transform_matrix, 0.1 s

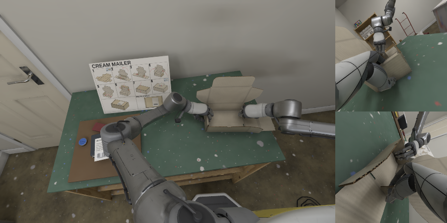R 588 -141 36, 52 -3 -86, 8 100 1, 0, tips 18 40 122, 20 54 123, 7 48 67, -11 46 60. L 573 74 24, -2 -32 -95, 6 94 -32, 4, tips 18 -44 131, 24 -63 135, 7 -64 134, -11 -66 130. Base. Camera 133 251 823, 54 3 -84, -4 -100 -6
right matrix: -0.852 0.079 0.517 0.588 0.072 0.997 -0.034 -0.141 -0.518 0.008 -0.855 0.036; gripper: 0.000; thumb: 0.018 0.040 0.122; index: 0.020 0.054 0.123; middle: 0.007 0.048 0.067; ring: -0.011 0.046 0.060
left matrix: -0.998 0.062 -0.021 0.573 0.066 0.944 -0.322 0.074 0.000 -0.323 -0.946 0.024; gripper: 0.004; thumb: 0.018 -0.044 0.131; index: 0.024 -0.063 0.135; middle: 0.007 -0.064 0.134; ring: -0.011 -0.066 0.130
base: 0.000 0.000 0.000

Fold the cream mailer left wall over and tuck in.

right matrix: -0.853 0.081 0.515 0.589 0.072 0.997 -0.038 -0.142 -0.517 0.005 -0.856 0.034; thumb: 0.020 0.067 0.108; index: 0.026 0.030 0.105; middle: 0.007 0.049 0.068
left matrix: -0.998 0.059 -0.026 0.571 0.065 0.889 -0.453 0.072 -0.003 -0.454 -0.891 0.020; gripper: 0.000; thumb: 0.018 -0.070 0.119; index: 0.022 -0.046 0.128; middle: 0.006 -0.057 0.131; ring: -0.011 -0.065 0.130
